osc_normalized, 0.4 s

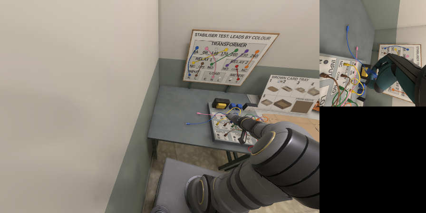R 456 -150 224, 46 -41 -79, 67 74 1, 1, tips 15 28 90, 16 47 91, 5 38 53. Base. Camera 13 178 763, 62 17 -77, 26 -97 0

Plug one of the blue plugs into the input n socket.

[0.001, -0.011, -0.531, -0.238, -0.250, 0.017, 1.00, 0.000, 0.000, 0.000, 0.000, 0.000, 0.000, 0.000, 0.000, 0.000, 0.000, 0.000, 0.000]
